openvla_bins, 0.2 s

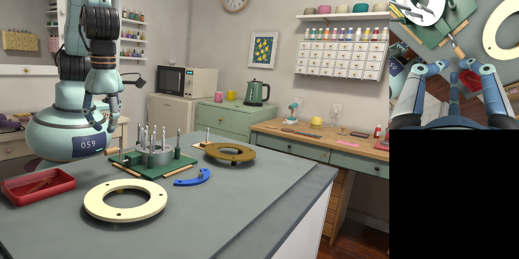R -232 -11 708, -5 94 32, -31 29 -90, 23, tips 0 -20 147, 17 10 147, -17 10 146. Base. Camera 334, 7 -97 -25

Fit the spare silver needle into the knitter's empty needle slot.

155 120 155 120 46 107 41 128 128 128 128 128 128 128 128 128 128 128 128
